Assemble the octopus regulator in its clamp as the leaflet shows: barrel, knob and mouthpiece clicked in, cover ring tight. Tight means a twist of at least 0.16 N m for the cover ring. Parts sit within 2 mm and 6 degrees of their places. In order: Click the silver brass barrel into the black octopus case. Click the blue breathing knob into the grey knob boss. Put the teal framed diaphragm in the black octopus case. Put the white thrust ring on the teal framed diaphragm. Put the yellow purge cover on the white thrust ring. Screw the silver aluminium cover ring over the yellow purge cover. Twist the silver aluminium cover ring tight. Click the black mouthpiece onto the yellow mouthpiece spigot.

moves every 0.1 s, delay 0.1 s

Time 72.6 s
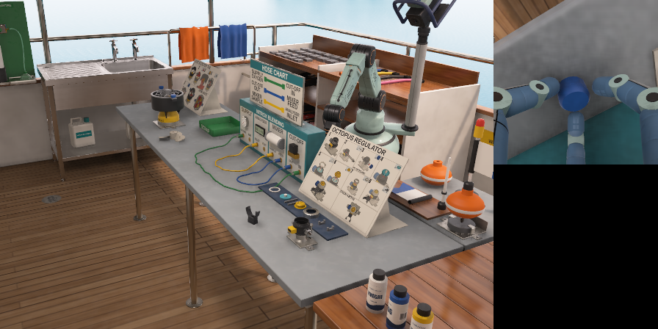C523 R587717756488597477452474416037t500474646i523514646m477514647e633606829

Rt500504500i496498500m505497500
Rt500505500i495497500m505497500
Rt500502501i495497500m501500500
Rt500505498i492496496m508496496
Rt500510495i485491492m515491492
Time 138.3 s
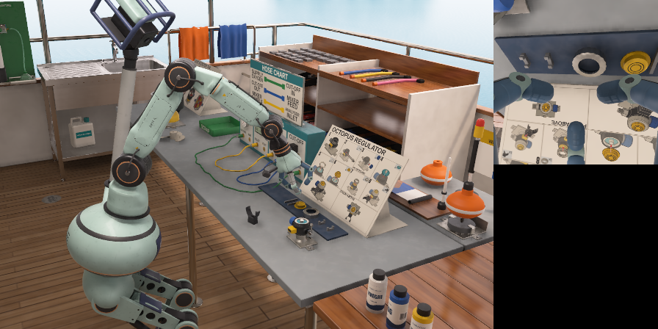C523 R547692656541591499515494599044t500469633i526515633m474515633e446591660

R504522541504503513500
R503520533502502513500
R502517525502501511500
R501513517502501507500
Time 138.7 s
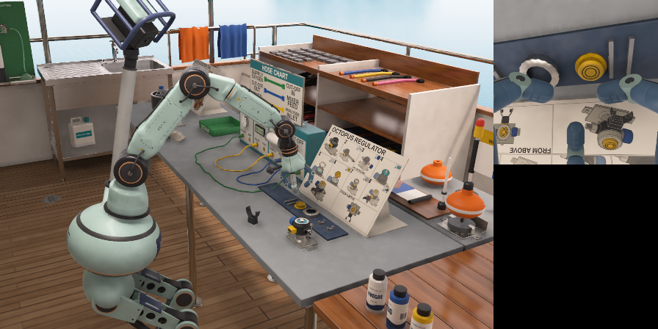C523 R548701673523597502520494598044t500469633i526515633m474515633e456599665

R501508510501501504500
R501504504
R500501501500500501500
hold
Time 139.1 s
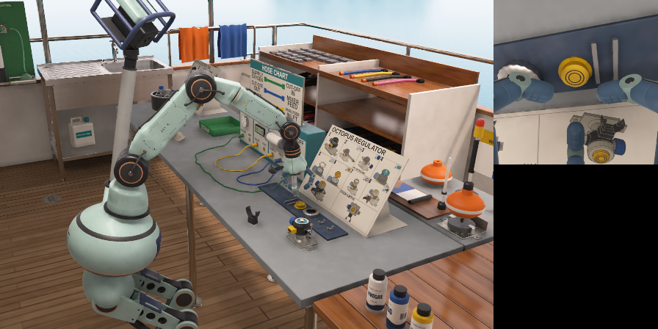C523 R548704677518598503522494597044t500469633i526515633m474515633e461603667

R500500500
R500501500
R502505500500500502500
R503509500500500505500
R506516500499500509500
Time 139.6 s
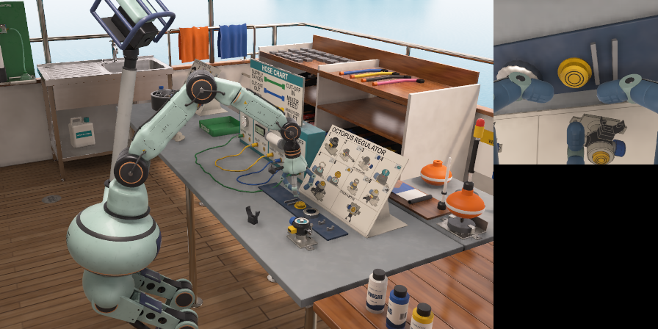C523 R548705677516599502522494597044t500469633i526515633m474515633e462604667

R507523500499500511500
R506524500499500509500
R504521500499500506500
R501516500
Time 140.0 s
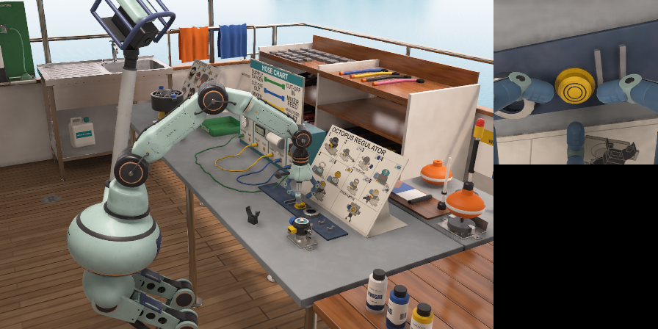C523 R551714677503600501522498597044t500469633i526515633m474515633e471613668

R500512500
R500507500
hold
R500502500
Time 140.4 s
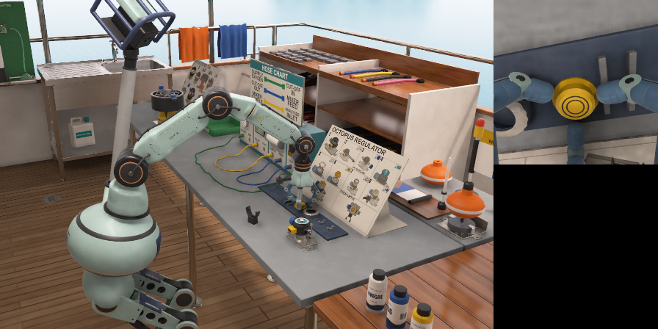C523 R551719677500600501522499598044t500469633i525515632m474515633e474617668

Rt500503500i497498501m505497500
hold
Rt500506500i497498501
Rt500505500i497498501m505497500
Rt500504500i496498501m505497500
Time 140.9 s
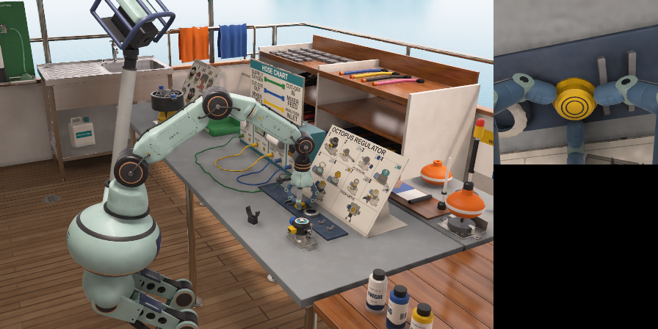C523 R551719677500600501522499598037t500473633i523513632m478513633e474617668

Rt500499500m501500500
Rt500500499i499499499m502499498
Rt500503497i496498497m505497496
Rt500505497i495497497m507496496
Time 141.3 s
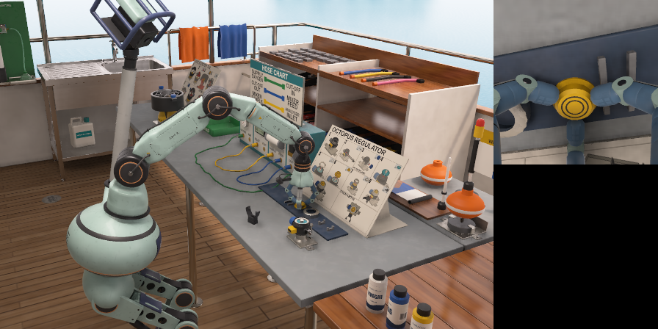C523 R551719677500600501522499598033t500474633i521512632m480512633e474617668

Rt500503498i496498498m505497497
Rt500502499i497499499m504498498
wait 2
R500500500i497498499m504497498
R500498500
R500494499
R500490498500499498500
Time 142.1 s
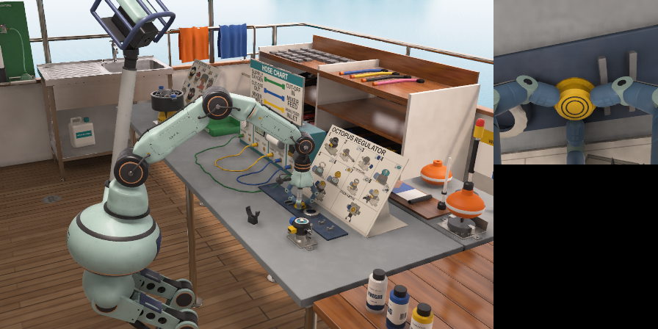C523 R551719677500600501522499598031t500475632i520511631m480511632e474617668

R499483495501499494500
R498475490501499491500
R497468482501498486500
R496465474501497482500i496499498
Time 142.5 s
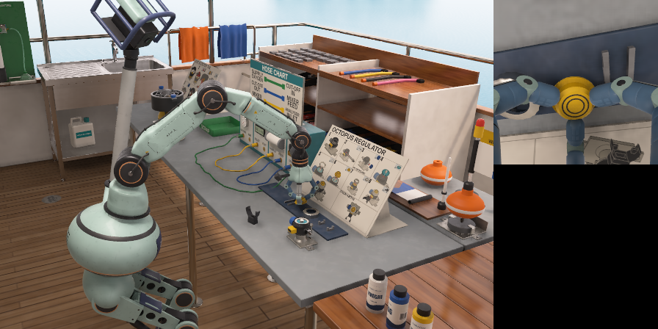C523 R551712674508600502521497598031t500475632i520511631m481511632e468610666

R494465466499497480500t500503499m504497498
R494467460498496481500i496498498
R494473456498496487500
R495480453497497493500
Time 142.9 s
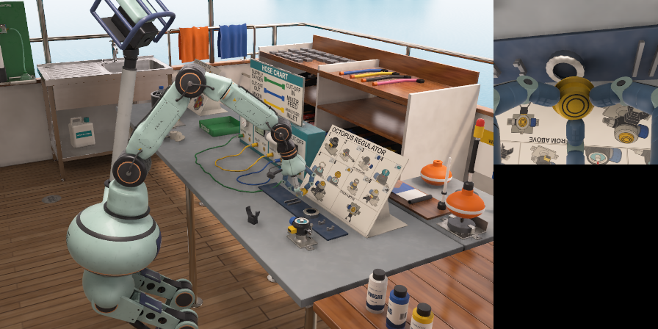C523 R550698662533594502515492599030t500475632i520511631m481511632e452595661

R496487451497498502500
R496493450497497509500
R497500450499497514500
R497506452500497517500i495498497
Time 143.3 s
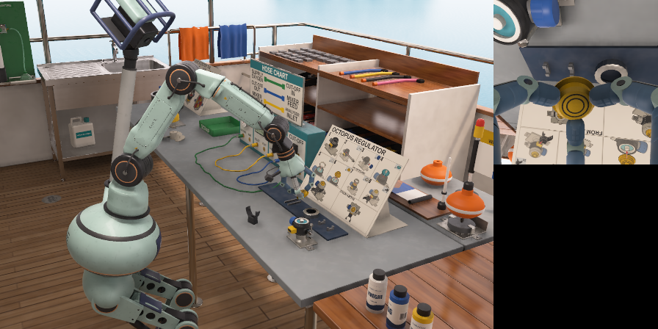C523 R547690639536593501509495599030t500475632i520511631m481511632e449593655

R498509459501498517500
R498509467501498514500
R498508477501498509500
R499506486501499505500
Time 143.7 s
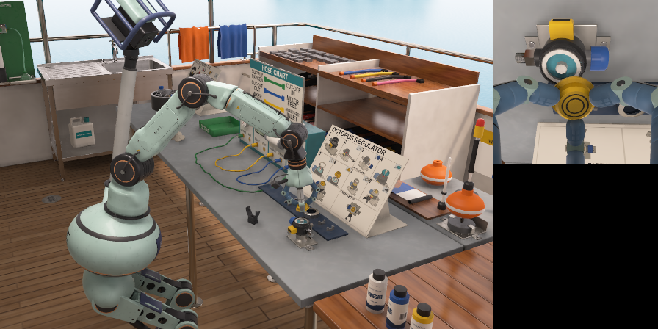C523 R546693621513599503506496600030t500475632i520511631m481511632e460603646

R500503494
R500501499500500501500
hold
hold
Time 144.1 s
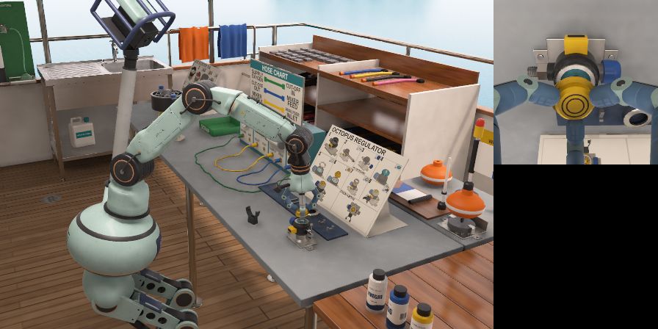C523 R545695617508600505505495600030t500475632i520511631m481511632e463606643

R501505500501500505500
R503509501502500510500
R504512501502500508500
R502512501
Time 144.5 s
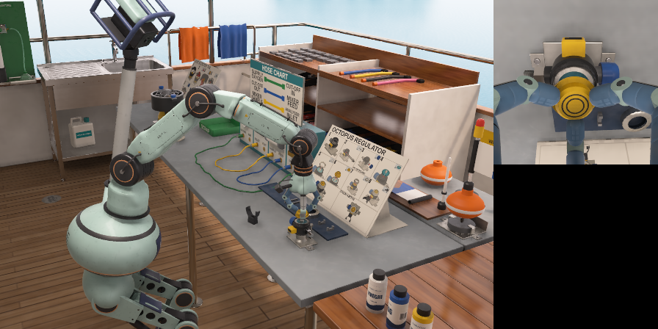C523 R546697618501600506505494600030t500475632i520511631m481511632e467610642

R500509501
R499506500
R499504499
R499502499i496497497m504496498
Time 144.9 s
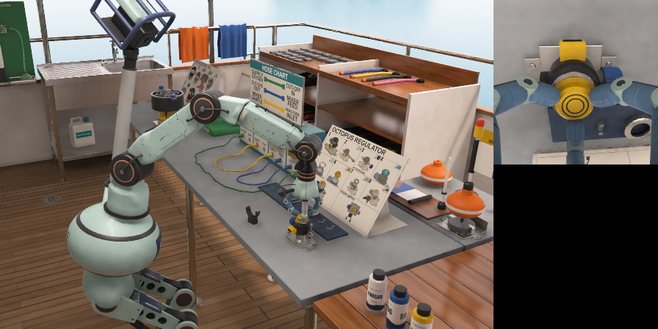C523 R546701618498600507505493600030t500475632i520511631m481511632e469613641

R498501499499500501500
R498500499499500502500t500502500i498498499m502497499
R499500500499500503500
R500501500498500503500
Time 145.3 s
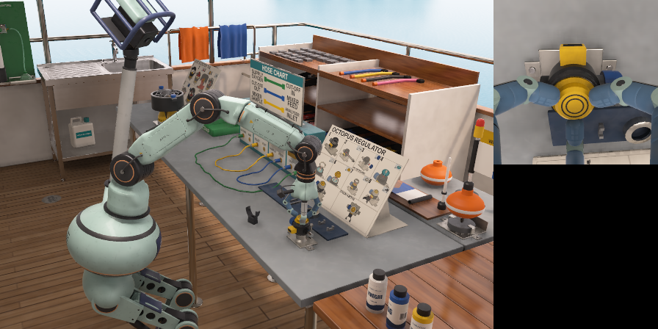C523 R545701617497600506506494600030t500475632i520510631m480510632e469613641

R501502500498500503500
R501502500499500503500t500502499i497498498m503497498
R501501500m504497498
Rt500501499i497498498m503498498
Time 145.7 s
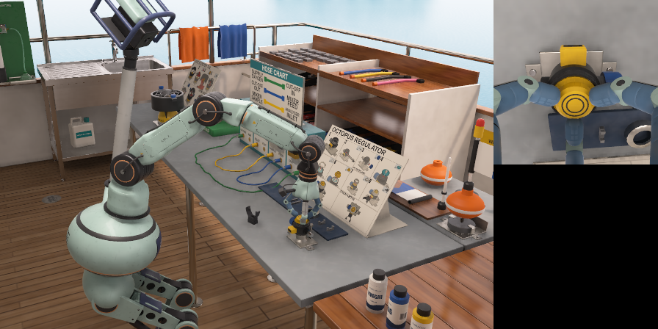C523 R545702618492600504506496600030t500476632i520511631m480510632e471615642

Rm502498499
hold
R500501500
hold
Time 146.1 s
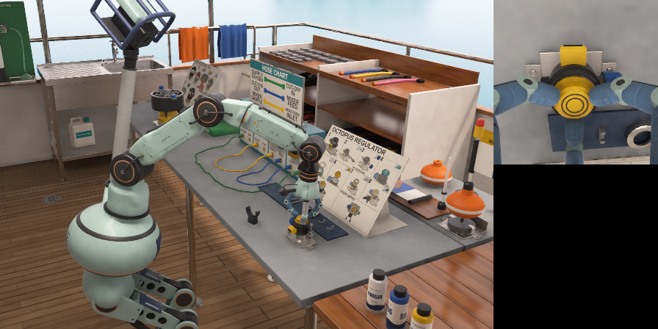C523 R546702618492600504506497600030t500475632i520510631m480510632e472616642

Rt500501500i498499498m502499499
Ri499500500m501500500
Rt500499500i501501500m499501500
Rt500496500i503502500m497501500
Rt500495500i505503500m496502500
Ri504502500m496502500
Ri502502500m496503500
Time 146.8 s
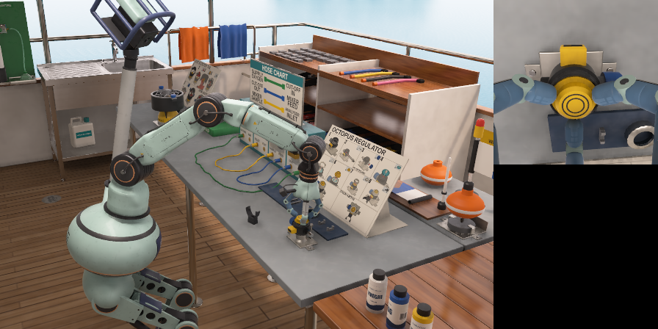C523 R546702618492600504506496600038t500471632i524512631m477511632e472616642

Rt500500501i501502501
Rt500500501
R500498500m500501501
R500495500
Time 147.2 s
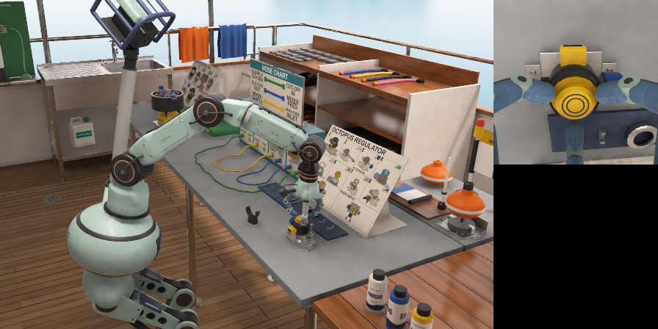C523 R546702618492600504506496600042t500471633i525514632m474514632e472616642

R500489500
R500482500m500501500
R500477500
R500475500
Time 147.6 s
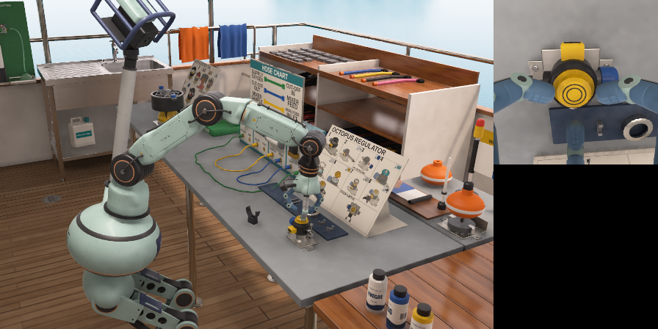C523 R546696618492600504506496600042t500470633i525514632m475514633e471615642

R500480500
R500487500
R500494500
hold
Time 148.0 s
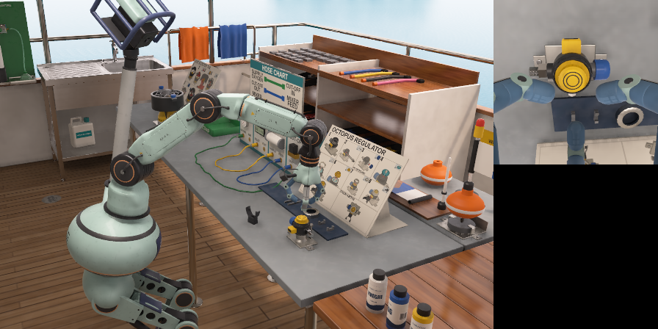C523 R545688618492600504506496600043t500470633i525514632m475515633e469613642

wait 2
Rt500494505i506503506m494503505
Rt500478514i520512514m481511514
Rt500463515i531518515m469518515
Rt500460509i535520509m465520509
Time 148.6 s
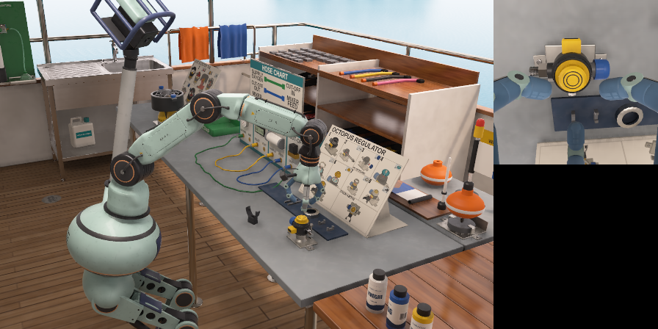C523 R546688618492600504506496600058t500463639i532518639m468519639e469613642

Rt500469500i526515501m474515501
R500499500t500483498i516509498m484509498
hold
Ri504502499
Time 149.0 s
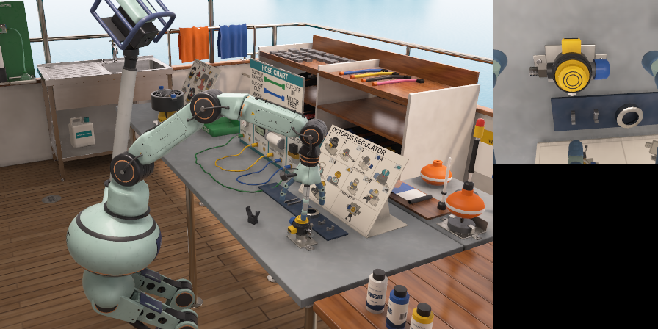C523 R546688618492600504506496600141t500420647i567539647m432539648e469613642

hold
R500500501t500506500i495497500m505497500
R501499503499499498500t500513500i490494500m510494500
R501497505499497496500i490494500m509495500
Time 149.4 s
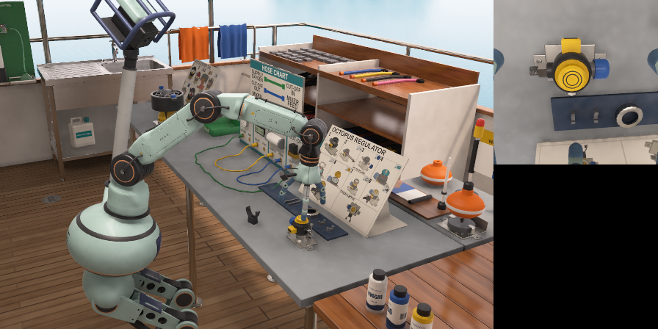C523 R546688618492600504506497600140t500422647i568539647m432539647e469613642

R501494510498494494500t500509499i491495499m509495499
R503493515497491491500t500506499i491495499m509495499
R504494521496488487500t500505500i490495500m509495500
R505495526496486484500t500505500i489494500m510494500
